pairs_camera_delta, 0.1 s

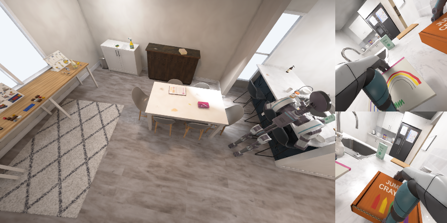R 2385 242 1848, 9 47 88, 99 3 -11, 119, tips 22 -21 148, 30 136 149, 6 135 153. L 2377 16 2033, 8 51 85, -99 -2 11, 119, tips 22 26 145, 31 -138 149, 7 -138 153. Base. Camera 1660, 8 -60 -79

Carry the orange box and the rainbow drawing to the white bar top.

R: position x=+4 y=-8 z=+23 rotation rx=-0.6 ry=+0.3 rz=+2.8 grip=-1 thumb thumb_x=-2 thumb_y=+10 thumb_z=+2 index index_x=+0 index_y=-13 index_z=+4 middle middle_x=+0 middle_y=-12 middle_z=+2 | L: position x=+36 y=+14 z=+26 rotation rx=-1.1 ry=+1.7 rz=+3.6 thumb thumb_x=-3 thumb_y=-9 thumb_z=+2 index index_x=+0 index_y=+16 index_z=+5 middle middle_x=+0 middle_y=+14 middle_z=+2 | base forward=+0 left=+0 turn_left=+0.0
